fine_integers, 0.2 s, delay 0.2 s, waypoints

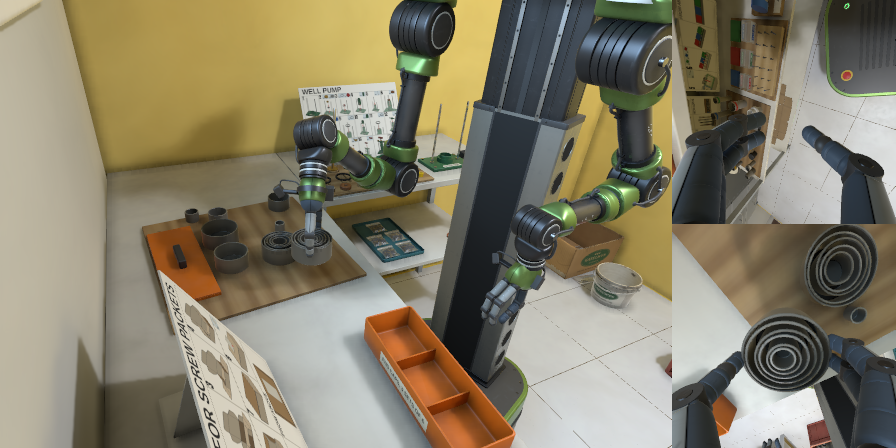R 462 -185 918, 0 -1 -100, -72 -69 1, 86, tips 0 -50 145, 12 52 147, -12 53 147. L 218 184 779, 44 -11 -89, -86 22 -46, 40, tips 0 29 145, 12 -28 147, -12 -28 147. Base. Camera 1026 439 1450, -62 -60 -51, -71 70 4
46208,-18493,91827,28826,-12243,60,8583,0,-5030,14500,1152,5241,14666,-1151,5284,14678,21786,18350,77861,-17159,22174,-5341,3954,0,2869,14538,1151,-2794,14676,-1152,-2795,14676,0,0,0

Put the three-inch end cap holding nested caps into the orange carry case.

48331,-6416,91955,29668,-10331,40,7173,0,-2074,14164,1151,2643,14471,-1151,2784,14573,21735,18337,77872,-17175,22214,-5295,3936,0,2894,14543,1151,-2763,14685,-1152,-2763,14685,73,-25,-2
